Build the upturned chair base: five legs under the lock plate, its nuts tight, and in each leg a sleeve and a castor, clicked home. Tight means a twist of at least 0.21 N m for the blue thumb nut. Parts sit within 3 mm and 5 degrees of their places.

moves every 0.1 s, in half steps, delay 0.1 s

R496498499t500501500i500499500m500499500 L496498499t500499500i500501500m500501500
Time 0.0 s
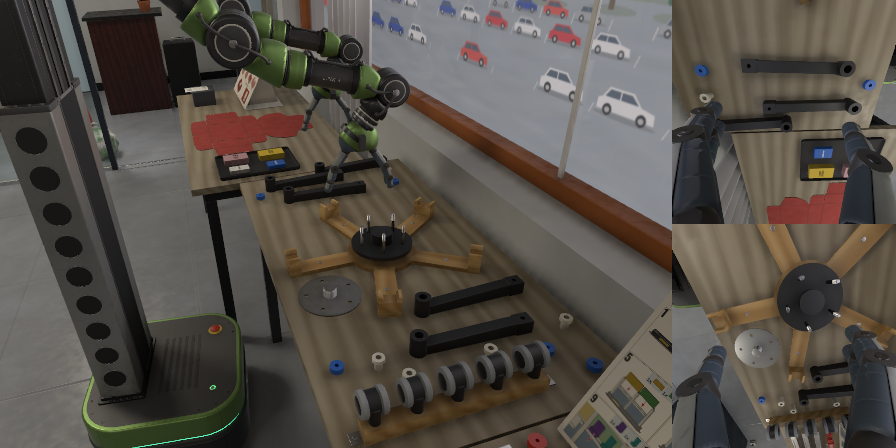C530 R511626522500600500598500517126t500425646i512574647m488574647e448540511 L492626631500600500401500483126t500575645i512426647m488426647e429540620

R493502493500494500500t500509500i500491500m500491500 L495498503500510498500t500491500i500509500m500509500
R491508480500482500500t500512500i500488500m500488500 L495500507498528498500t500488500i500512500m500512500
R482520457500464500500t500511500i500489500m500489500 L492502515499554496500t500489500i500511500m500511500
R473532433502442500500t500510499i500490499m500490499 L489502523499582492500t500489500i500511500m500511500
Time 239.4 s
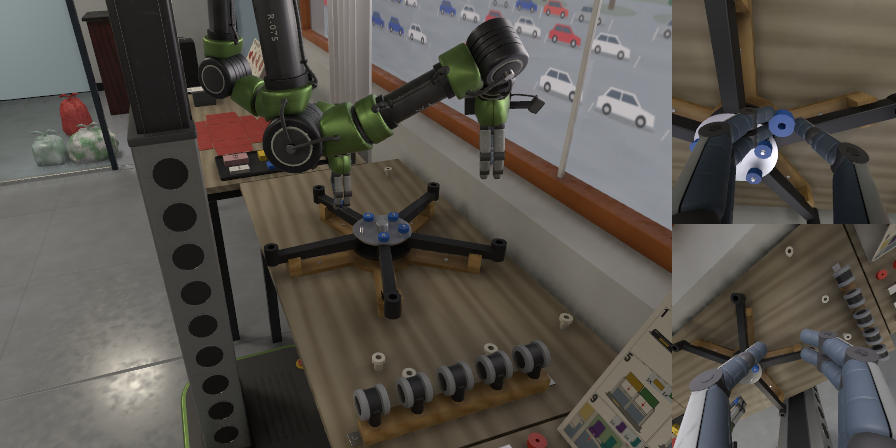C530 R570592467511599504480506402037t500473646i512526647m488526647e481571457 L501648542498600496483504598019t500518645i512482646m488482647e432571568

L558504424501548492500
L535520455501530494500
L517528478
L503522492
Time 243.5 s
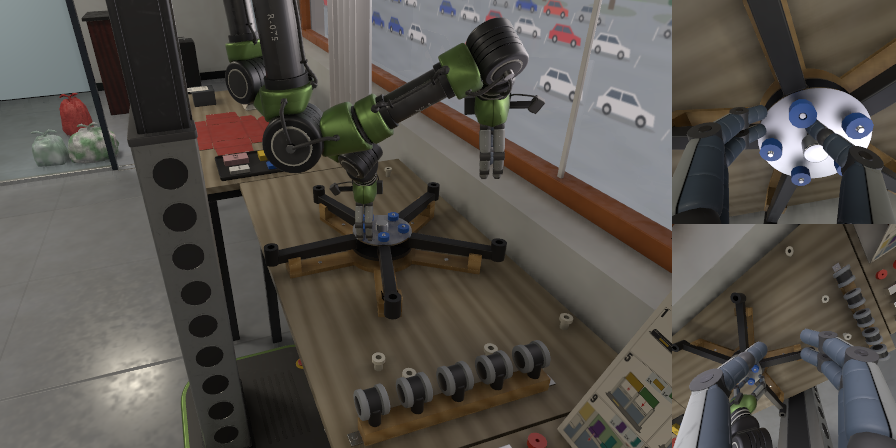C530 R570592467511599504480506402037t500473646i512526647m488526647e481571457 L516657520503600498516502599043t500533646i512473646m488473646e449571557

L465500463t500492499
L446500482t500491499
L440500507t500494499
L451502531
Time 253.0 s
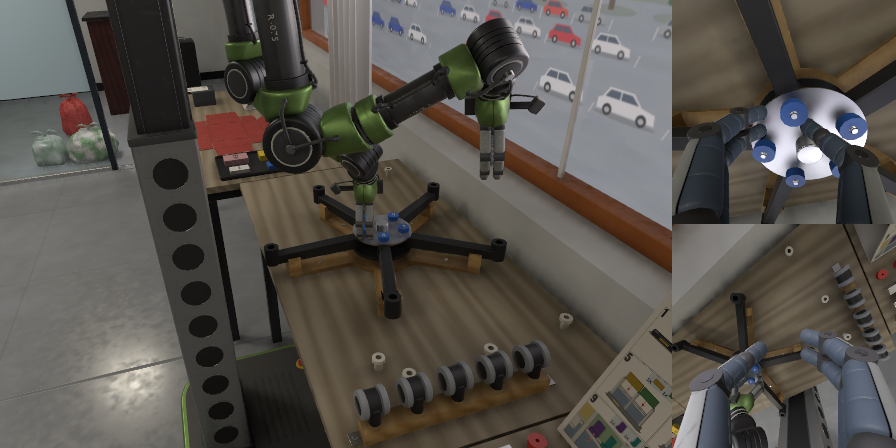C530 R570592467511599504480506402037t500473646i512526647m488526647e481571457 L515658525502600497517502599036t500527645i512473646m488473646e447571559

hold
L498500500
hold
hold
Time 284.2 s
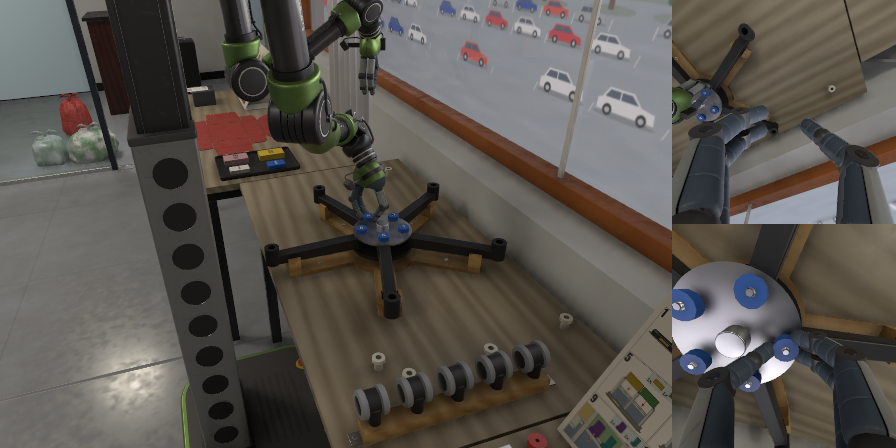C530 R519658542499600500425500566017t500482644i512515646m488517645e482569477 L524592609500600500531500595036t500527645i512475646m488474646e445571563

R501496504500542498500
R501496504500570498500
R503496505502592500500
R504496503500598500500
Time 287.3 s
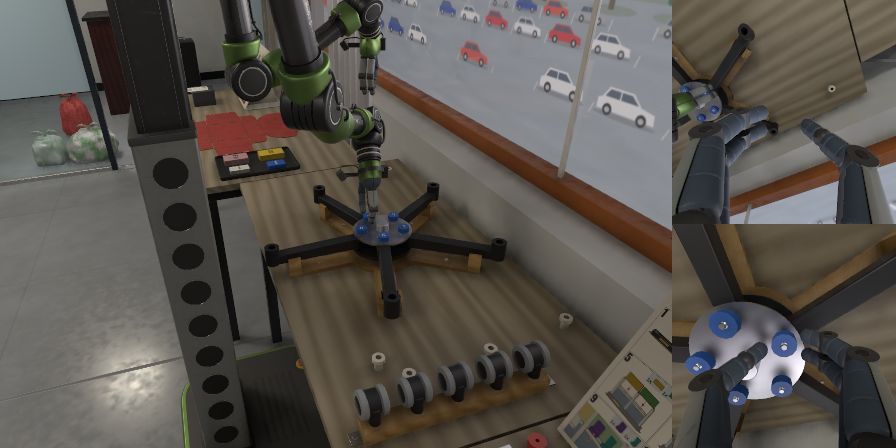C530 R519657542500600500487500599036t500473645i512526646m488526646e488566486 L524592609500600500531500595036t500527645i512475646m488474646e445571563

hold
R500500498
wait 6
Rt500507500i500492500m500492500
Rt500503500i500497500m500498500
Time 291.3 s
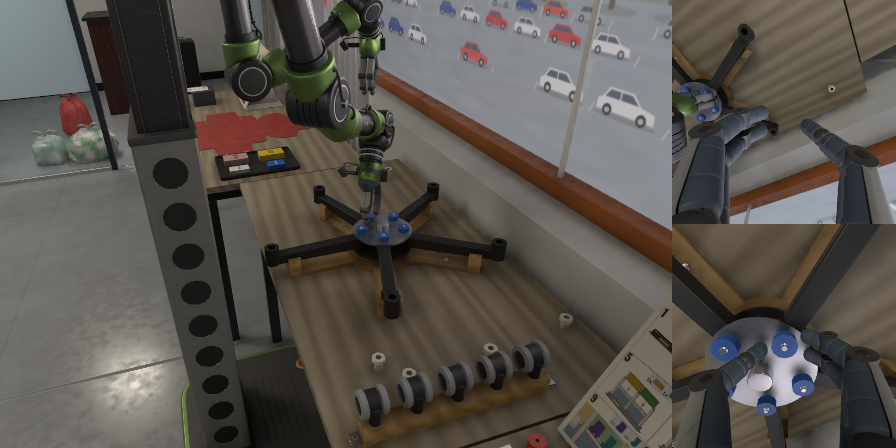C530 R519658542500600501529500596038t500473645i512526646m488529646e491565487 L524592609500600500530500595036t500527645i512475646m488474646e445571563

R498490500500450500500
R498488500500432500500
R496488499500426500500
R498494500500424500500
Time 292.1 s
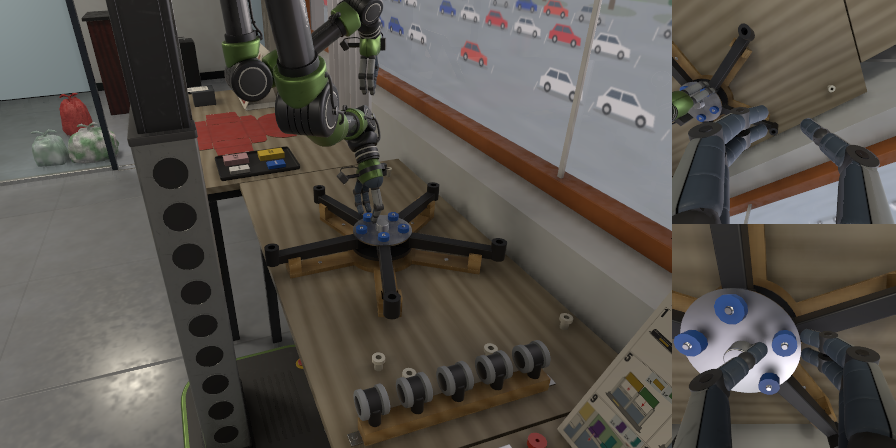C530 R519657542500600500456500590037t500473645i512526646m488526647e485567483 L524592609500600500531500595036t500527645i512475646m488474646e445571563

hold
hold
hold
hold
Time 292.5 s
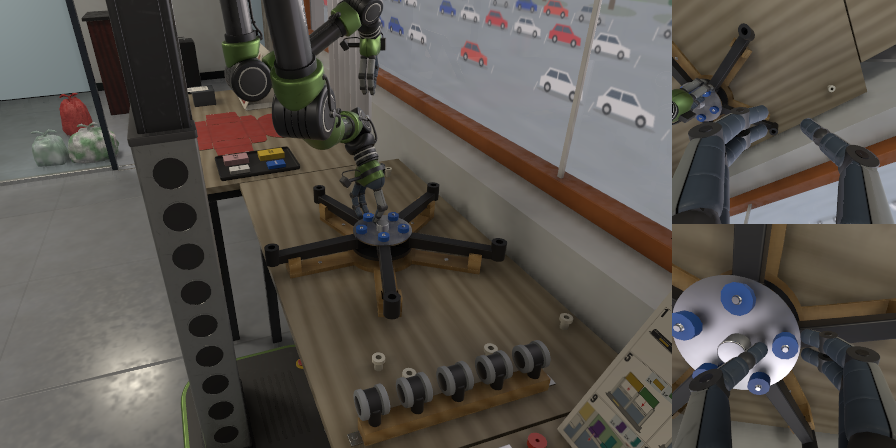C530 R519658542499600500442500581036t500473645i512526646m488526647e484568481 L524592609500600500531500595036t500527645i512475646m488474646e445571563

Rt500505500i500492500m500492500
Ri500490500m500490500
Rt500505500i500496500m500495500
Rt500505500i500495500m500495500
Rt500505500i500501500
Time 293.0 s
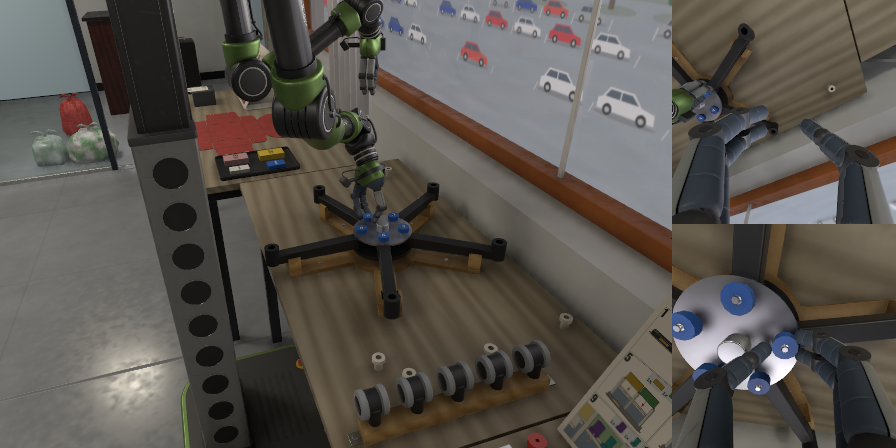C530 R519658542499600500442500581025t500478645i512520647m488519647e484568481 L524592609500600500531500595036t500527645i512475646m488474646e445571563

Rt500503499i500497499m500497499
Rt500512495i500489496m500490496
Rt500521490i500481493m500483493
R498498500500512500500t500519491i500483494m500485494
R498498498500534500500t500519491i500482493m500484494
R498496498500556500500t500521491i500481493m500483494
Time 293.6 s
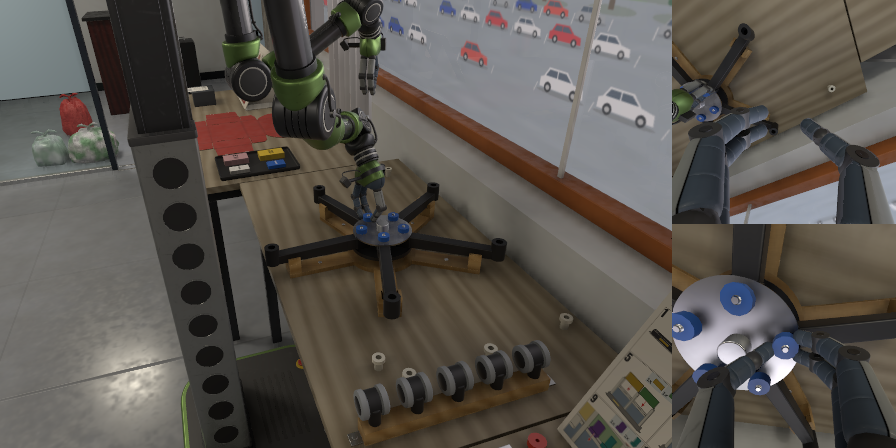C530 R519658542499600500443500582018t500482644i512518646m488516646e484568481 L524592609500600500531500595036t500527645i512475646m488474646e445571563

R498496498500568500500t500523489i500480492m500481492
R498498498500560500500
hold
Ri500482493m500482492
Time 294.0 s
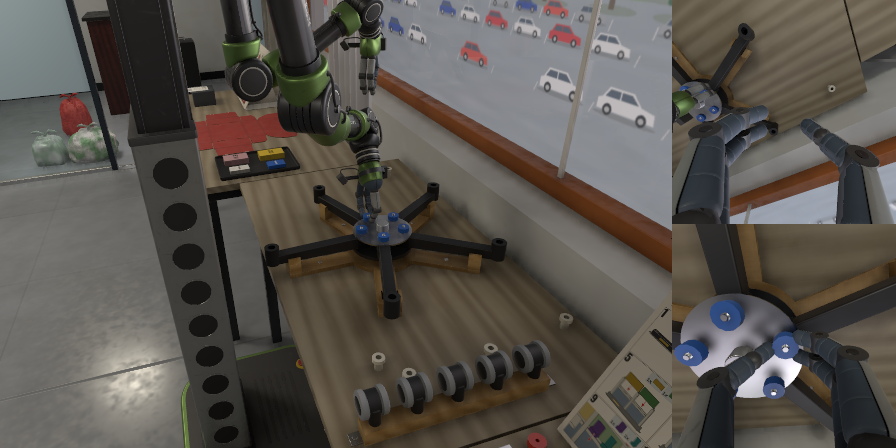C530 R519658542499600500474499596018t500482644i512517646m488516646e487567485 L524592609500600500531500595036t500527645i512475646m488474646e445571563

hold
Rt500521491i500484494
hold
Rt500516494i500488496m500486495
Rt500506498i500496498m500495498
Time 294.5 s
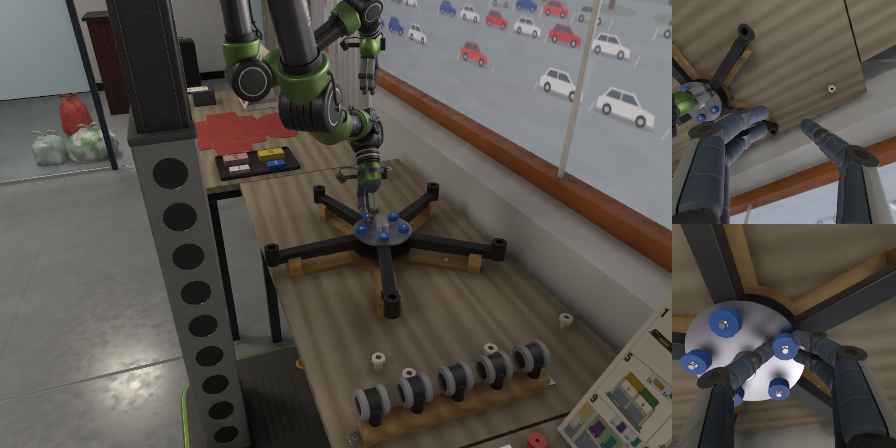C530 R519658542499600500480499598018t500481644i512516646m488517646e487566485 L524592609500600500531500595036t500527645i512475646m488474646e445571563

Rt500499500i500501500m500501500
R502498500500502498500t500498500i500502500m500502500
Rt500497500i500503500m500503500
R500498498t500497500i500504500m500504500
Rt500493500i500508500m500507500
Ri500508500m500506500
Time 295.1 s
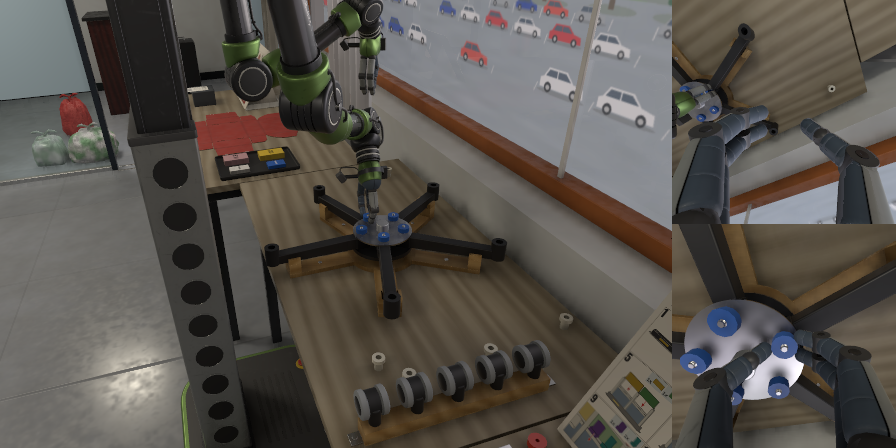C530 R519658542500600500481500598025t500478645i512520646m488520646e487566485 L524592609500600500531500595036t500527645i512475646m488474646e445571564

Rt500497500i500505500
Rt500499501
R498496498m500501500
R498480498
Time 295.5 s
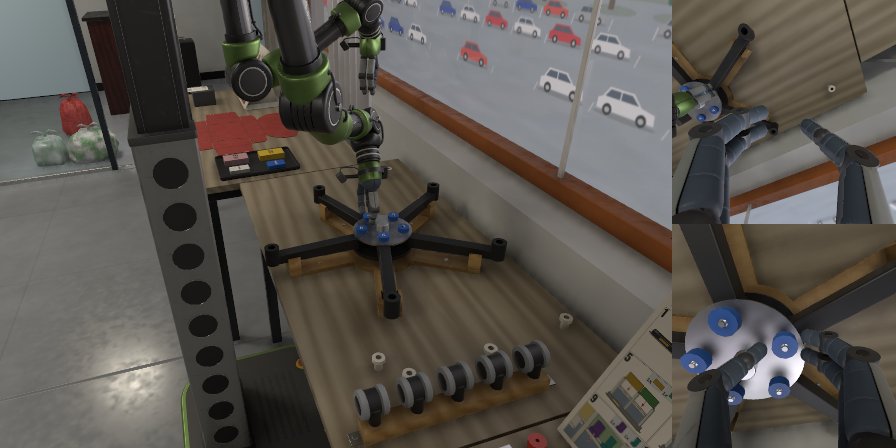C530 R519658542500600500481500598037t500473645i512527646m488526646e487566485 L524592609500600500531500595036t500527645i512475646m488474646e445571563

R502462498500498500500
R518450503502488500500
R536452505504476499500
R556470502502468500500
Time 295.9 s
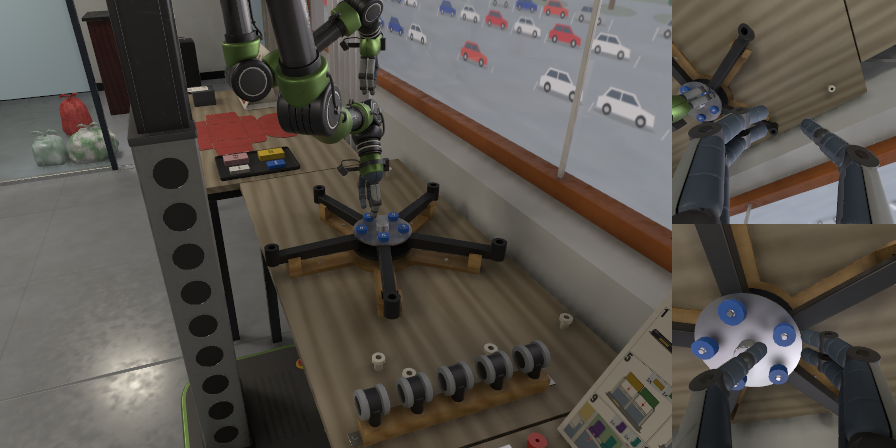C530 R521652542500600501477499597037t500472646i512527646m488526646e486567483 L524592609500600500531500595036t500527645i512475646m488474646e445571563

R569492496498466500500
R568510492496472499500
R556520492498478500500
R533518493498486500500
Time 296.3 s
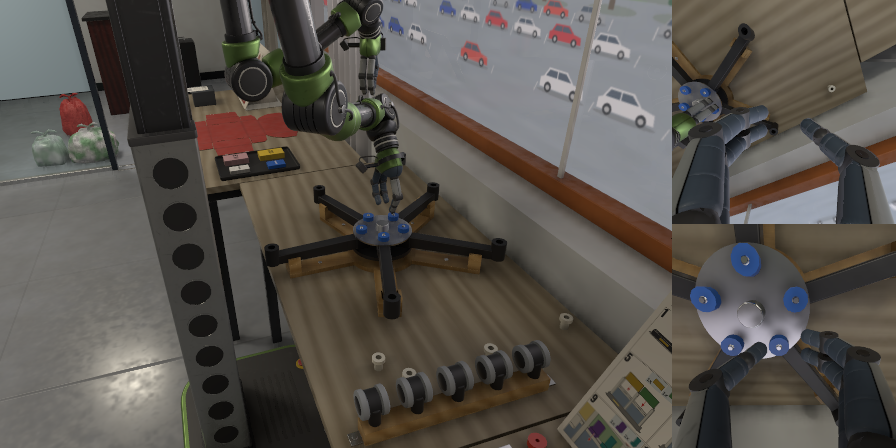C530 R532650542499600500460499591037t500472646i512527646m488526646e489567484 L524592609500600500531500595036t500527645i512475646m488474646e445571563

hold
hold
hold
R498498498
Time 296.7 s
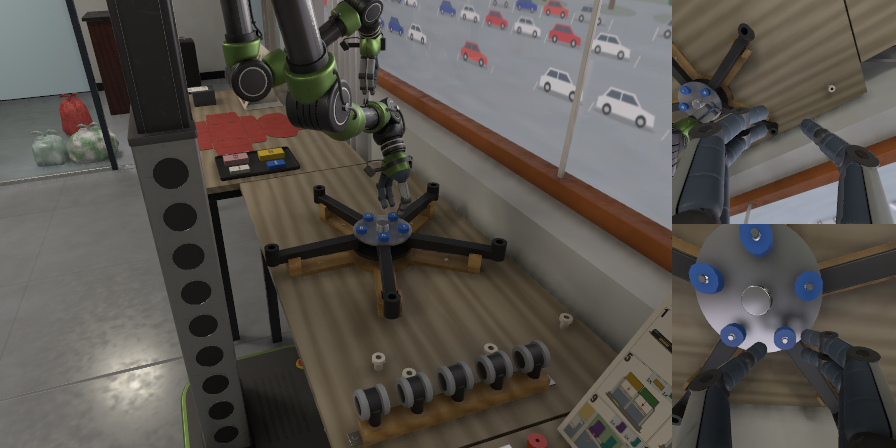C530 R535652542499600500455500589037t500472646i512527646m488526646e491566485 L524592609500600500531500595036t500527645i512475646m488474646e445571563

hold
R500504498m500501500
R500516500
R500526500
R498530500
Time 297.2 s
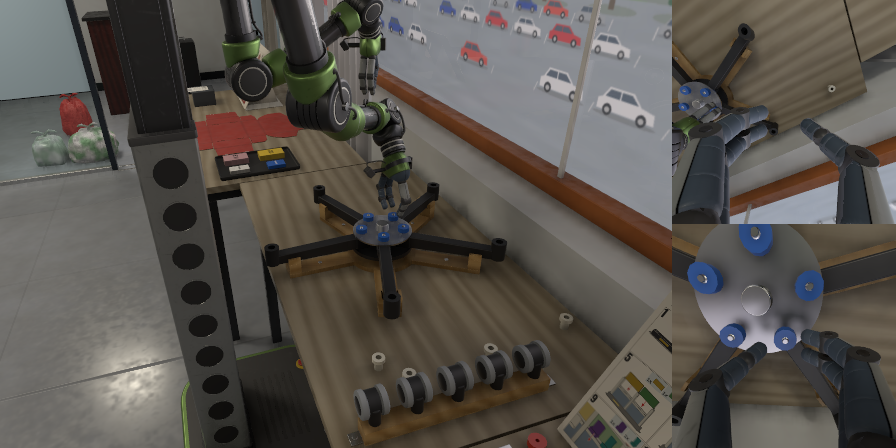C530 R535653542500600500455500590037t500472646i512527646m488526646e491566486 L524592609500600500531500595036t500527645i512475646m488474646e445571563

R498524500
hold
hold
hold
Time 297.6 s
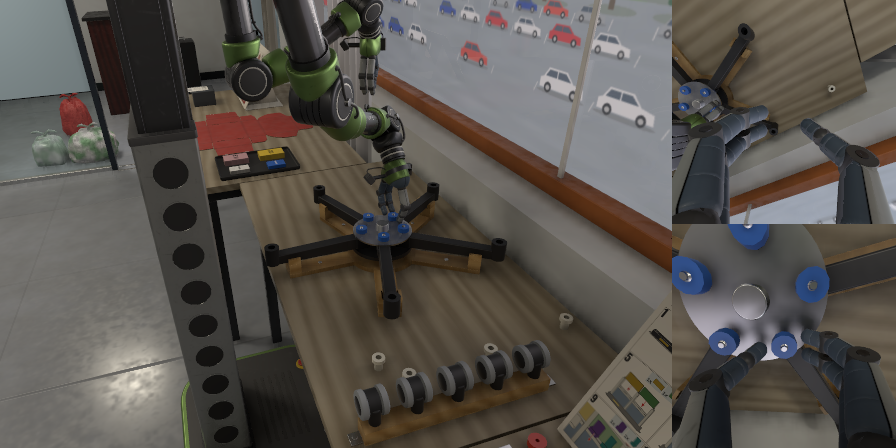C530 R535658542500600500455500589037t500472646i512527646m488527646e492565488 L524592609500600500531500595036t500527645i512475646m488474646e445571563

hold
Rt500509500i500492500m500492500
Rt500504499i500498500m500498500
Rt500516495i500489497m500488497
Rt500505500i500496500m500495500
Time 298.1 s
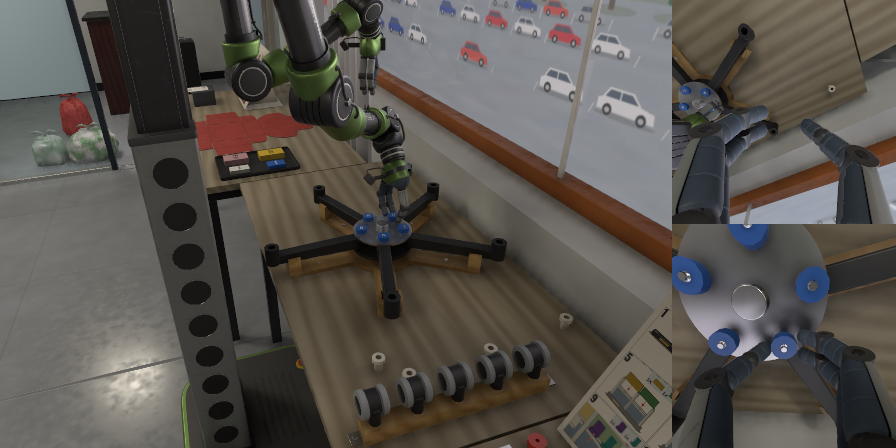C530 R535658542500600500455500589028t500477645i512523646m488523646e492565488 L524592609500600500531500595036t500527645i512475646m488474646e445571563

Rt500498501
R498498500t500503499i500499500m500499500
Rt500518492i500488496m500488496
Rt500531484i500478491m500478490
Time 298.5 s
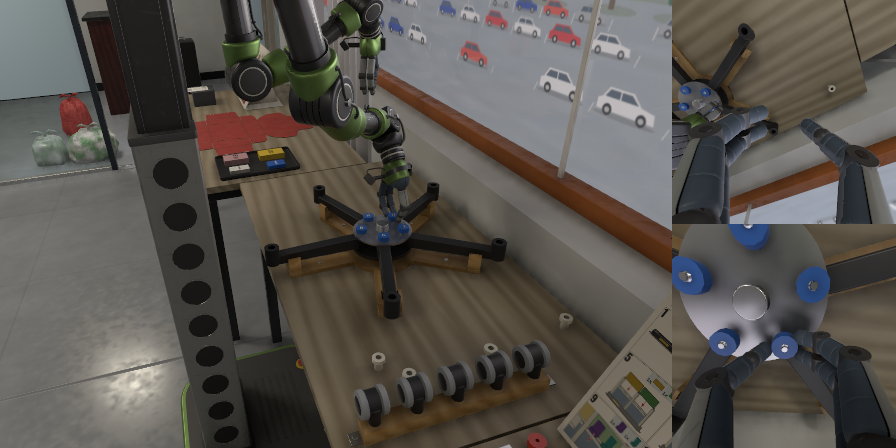C530 R535658542500600500455500590022t500479645i512519646m488518646e492565488 L524592609500600500531500595036t500527645i512475646m488474646e445571563

R500500500502510500500t500533481i500476489m500476488
R500498500502526500500t500533481i500475489m500475488
R498498500500550500500t500532482
R500498500500578498500
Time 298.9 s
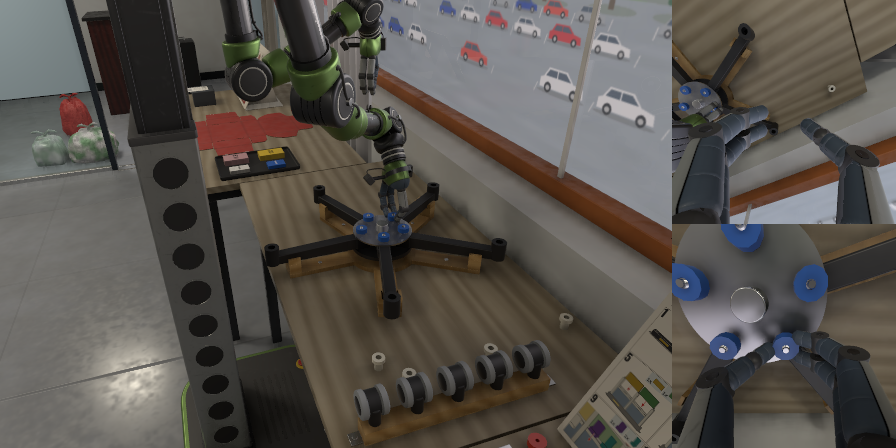C530 R535658541499600500464499593017t500483643i512517645m488516645e493565489 L524592609500600500531500595036t500527645i512475646m488474646e445571563

R500496500498592500500
R502496500498592500500
R502496500498572500500
R504496499500544500500t500531483i500479490
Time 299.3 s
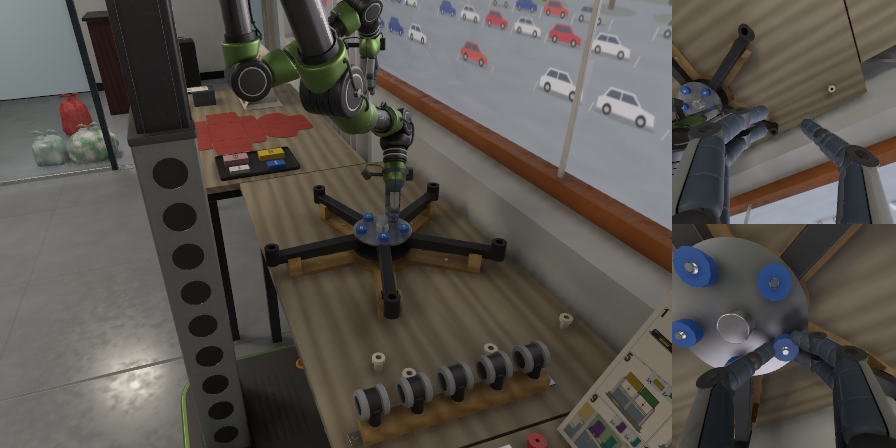C530 R535658541499600500512500599016t500483643i512515645m488517645e497562493 L524592609500600500530500595036t500527645i512475646m488474646e445571563

hold
R504496499500510498500
hold
hold
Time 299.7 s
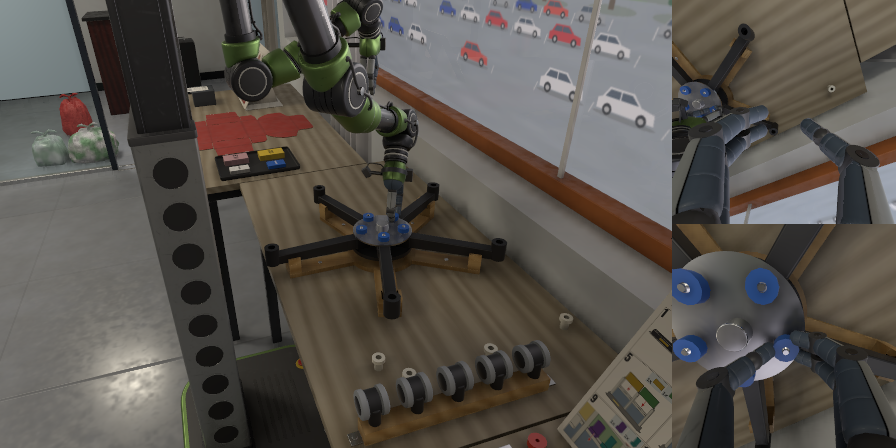C530 R534658541499600500524500597016t500483643i512515645m488517645e499561494 L524592609500600500530500595036t500527645i512475646m488474646e445571563

R506496499500522498500
R506496499500542498500
R504496499500572500500
R505496497500592500500
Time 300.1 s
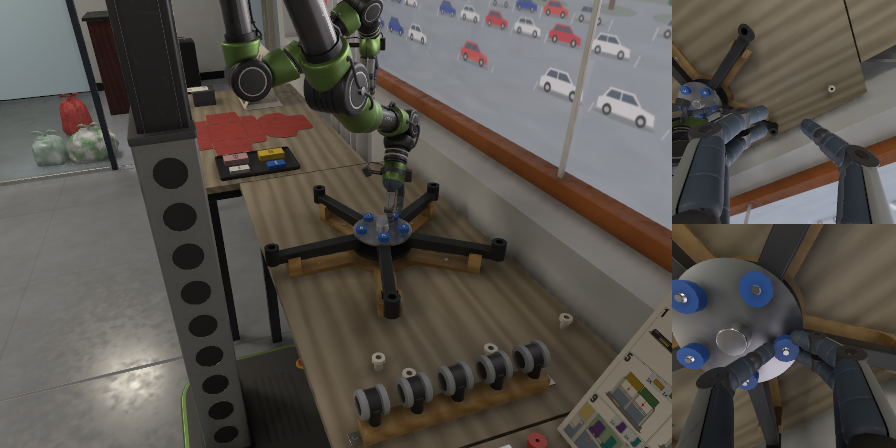C530 R534658541500600501536500593016t500483643i512515645m488518645e500561494 L524592609500600500531500595036t500527645i512475646m488474646e445571563

R507496497498598500500
R507496495498590500500
R509496493498562498500
Rt500528485i500484492m500474489
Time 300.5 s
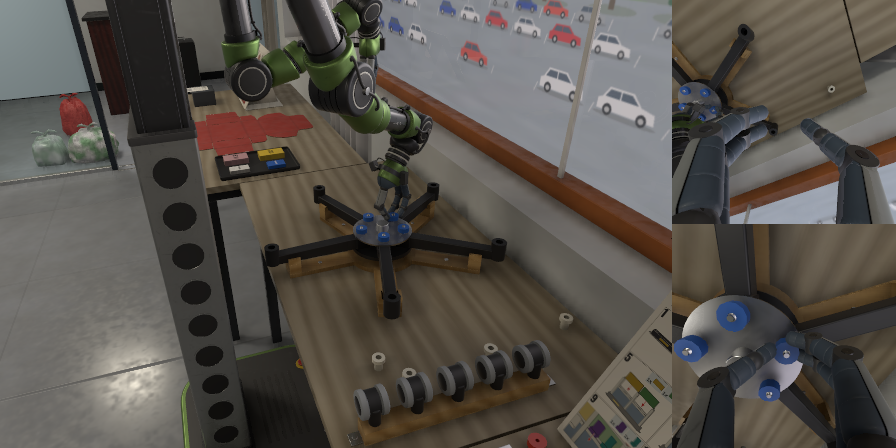C530 R534658542499600501577500564014t500484643i512510644m488520646e502561493 L524592610500600500530500595036t500527645i512475646m488474646e445571564

Rt500527486i500487493m500475490
R510496487498508500500t500525487i500488494
Rt500524488i500489494m500476491
Ri500490494m500477491
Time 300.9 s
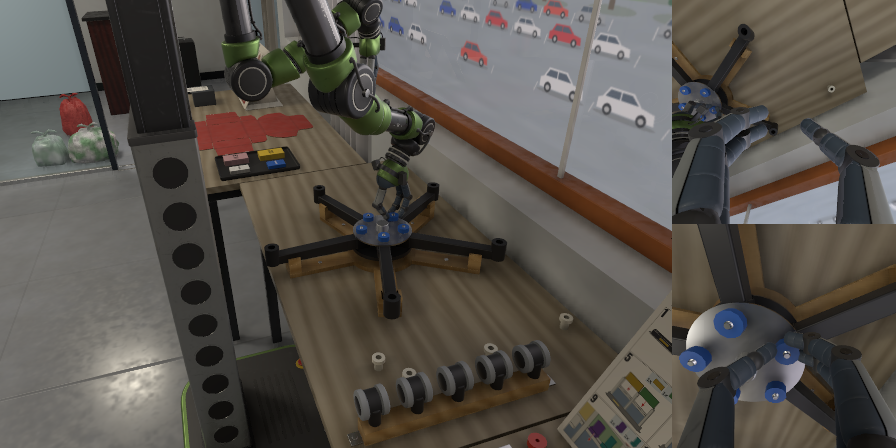C530 R534658543500600501582500558013t500484643i512509644m488520646e502561491 L524592610500600500530500595036t500527645i512475646m488474646e445571564

Rt500523489i500491495m500478492
Rt500512495i500495497m500488496
Rt500500499i500499500m500499500
Rt500499500i500502500m500501500
Rt500498500i500503500m500502500
Rt500497500i500505500m500503500
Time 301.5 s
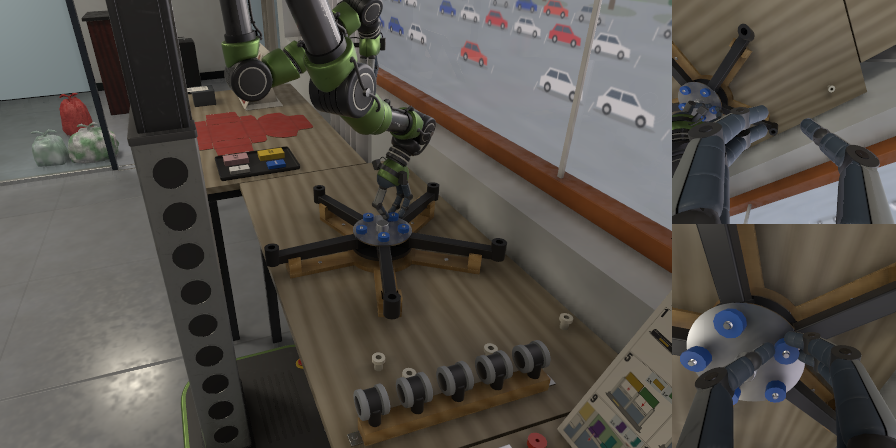C530 R534658543499600501582500557017t500482643i512509644m488522646e503561491 L524592610500600500531500595036t500527645i512475646m488474646e445571564

Rt500494501i500513501m500506500
Rt500492502i500518502m500505500
Rt500494501i500521502m500502500
Rt500497501i500523503
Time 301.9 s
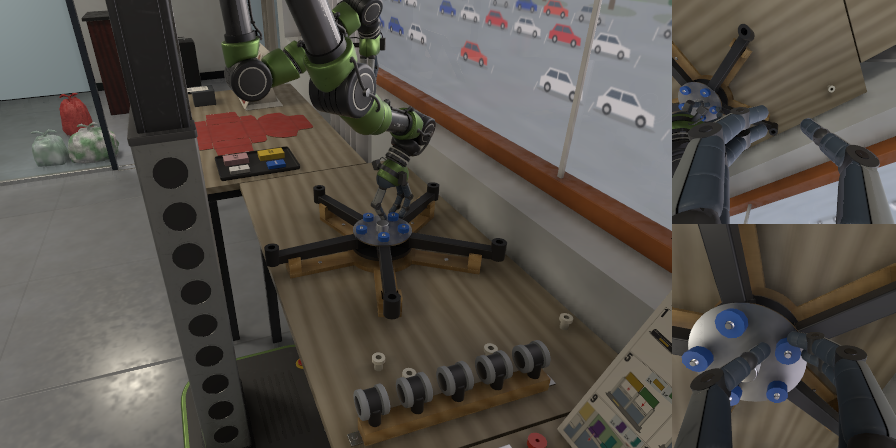C530 R533658542499600500582501557028t500475645i512514644m488527646e502561491 L524592610500600500531500595036t500527645i512475646m488474646e445571563

R507498493i500515502
R500498498t500499501i500501501
R498492502i500495500
R496488501500498498500i500494500
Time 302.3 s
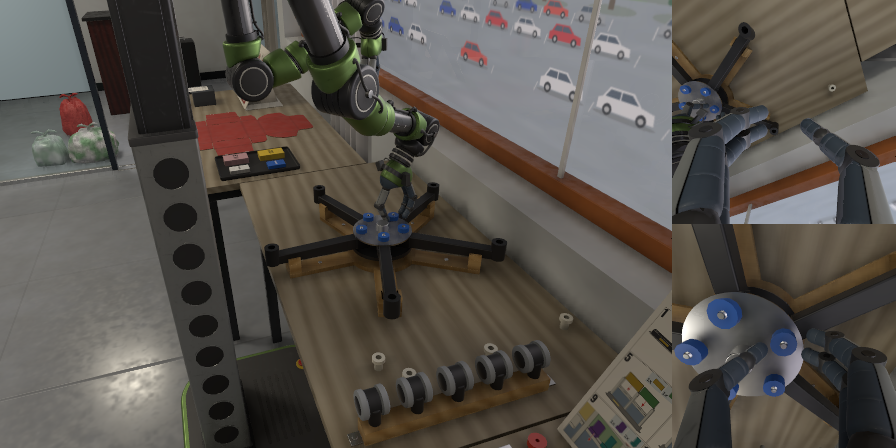C530 R536658541500600500583500556039t500473645i512532647m488527646e503561491 L525592609500600500531500595036t500527645i512475646m488474646e445571563

R496486499i500496500
hold
R500498498500498500500
R500506498
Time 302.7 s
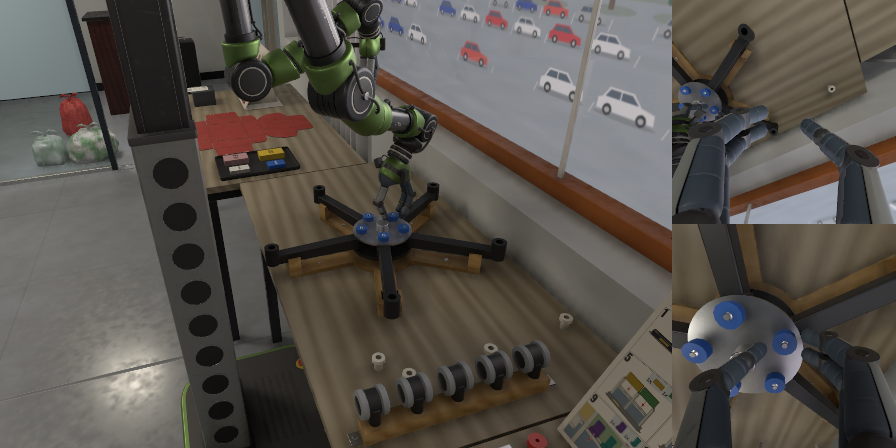C530 R535656541500600500583500556037t500472646i512527647m488527646e502562490 L524592609500600500530500595036t500527645i512475646m488474646e445571563

R500510498500498500500
R498510500
hold
hold
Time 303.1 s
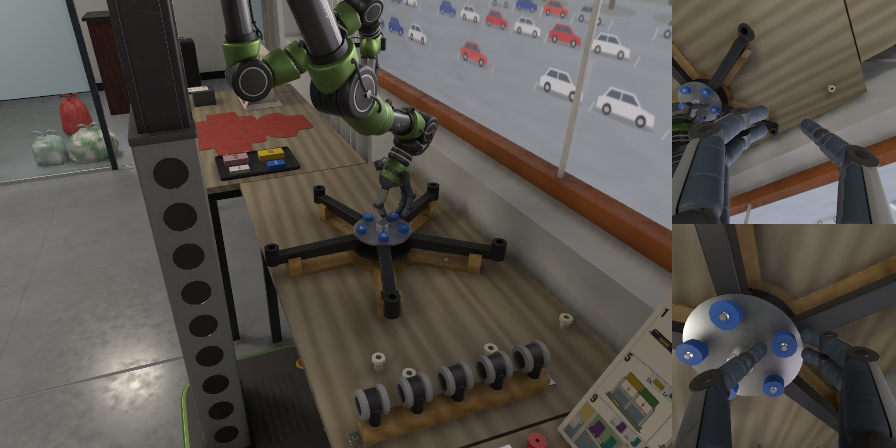C530 R535658541500600500582500557037t500472646i512527647m488527646e502561491 L524592609500600500531500595036t500527645i512475646m488474646e445571563

hold
hold
Rt500506500i500491500m500492500
Ri500490500m500489500
Rt500506500i500495500m500495500
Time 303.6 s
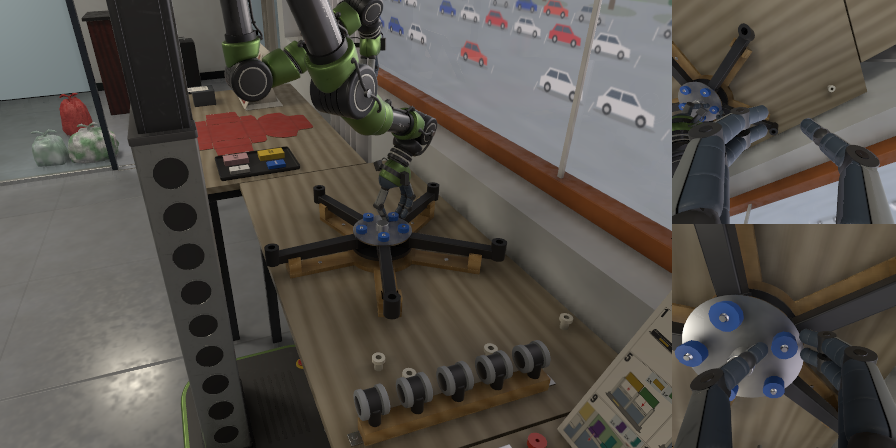C530 R535658541500600500582500557031t500475646i512523647m488523647e503561491 L524592609500600500531500595036t500527645i512475646m488474646e445571563

Rt500506500i500495500m500495500
Rt500505498i500496498m500497499
Rt500512495i500490496m500491497
Rt500512495i500489496m500491497
hold
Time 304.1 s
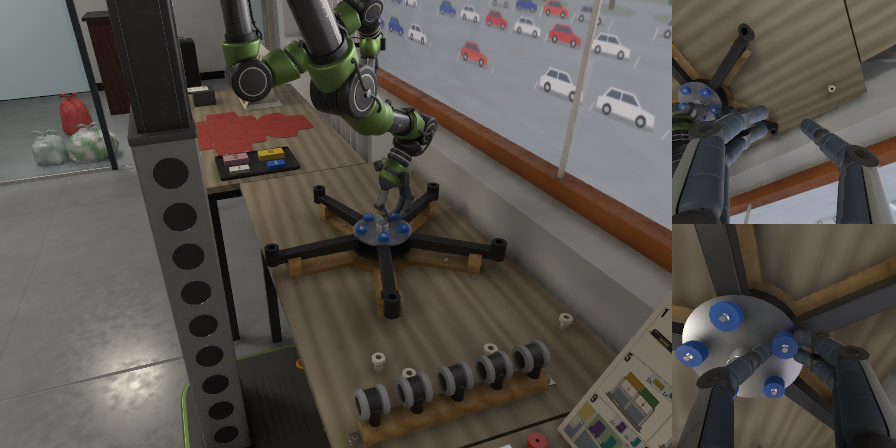C530 R535658541500600500582500557019t500481645i512518646m488516646e503561491 L524592609500600500531500595036t500527645i512475646m488474646e445571563

R500496498500512500500t500514495i500487496m500490497
R500496498500534500500t500517493i500486495m500489496
R498496498500556500500t500516493
R498496498500568500500t500518492i500485494m500489495
R498496498500558500500t500519491i500484493m500487494
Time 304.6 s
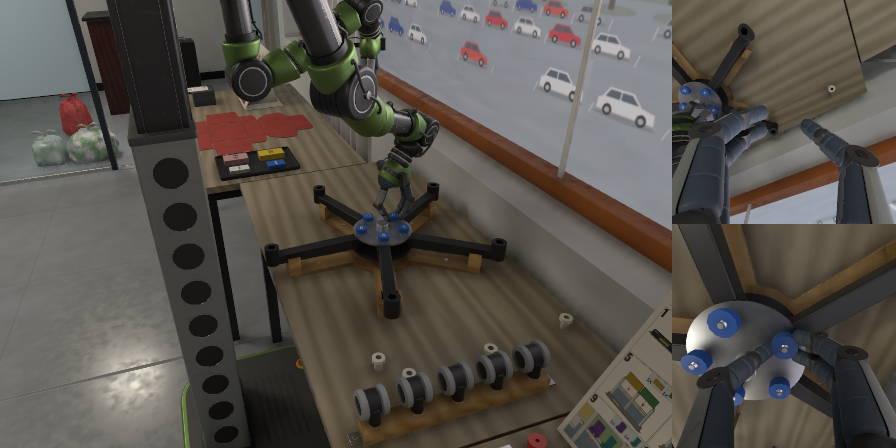C530 R535658541500600500590500543018t500481644i512517646m488515646e502562490 L524592609500600500531500595036t500527645i512475646m488474646e445571563

R499496496500538500500t500521491i500483493m500485494
Rt500521490m500484493
Rt500522490i500482493m500482493
R501498494
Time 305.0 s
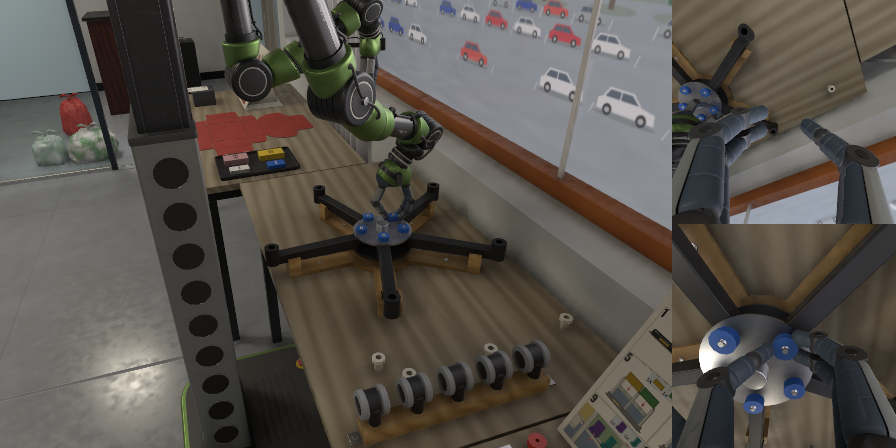C530 R535658542500600500598500520018t500482644i512517646m488516646e501563486 L524592609500600500530500595036t500527645i512475646m488474646e445571563

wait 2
Rt500517493i500486495m500487495
Rt500506498i500495498m500495498
Rt500499500i500501500m500501500
Rt500498500i500502500m500502500
Rt500497500i500503500m500504500
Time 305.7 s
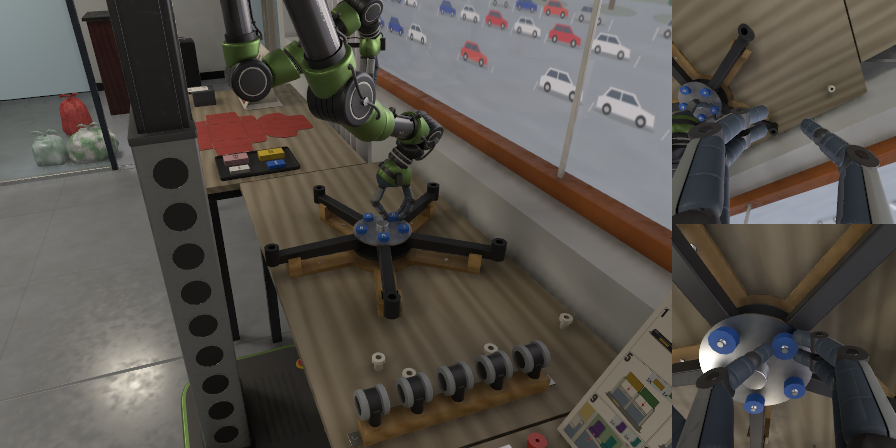C530 R535658541500600500598500519020t500480644i512518646m488516646e501563486 L524592609500600500531500595036t500527645i512475646m488474646e445571563

Rt500497500i500504500m500505500
Rt500494501i500507500m500507501
Rm500506501
hold
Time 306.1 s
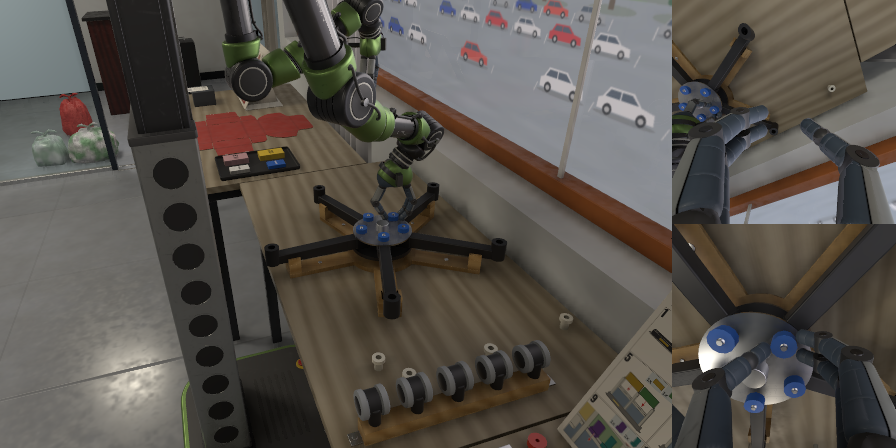C530 R535658541500600500598500518029t500476645i512523647m488521646e501563486 L524592609500600500531500595036t500527645i512475646m488474646e445571563

Rt500499500m500503500
R498496498
R498480498
R499460496
